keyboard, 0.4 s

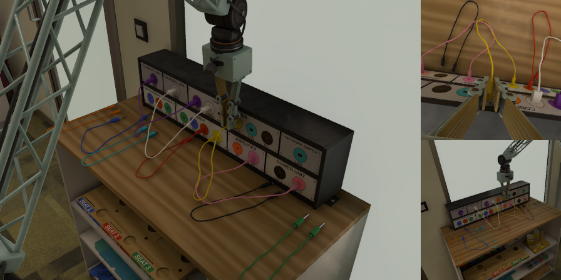R 53 644 1069, 4 100 4, -69 0 72, 11. Base. Camera 817, 0 56 83, 100 0 0

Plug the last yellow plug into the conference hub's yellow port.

> d14 w13 i2 l1 x11 B 0 1 0.1
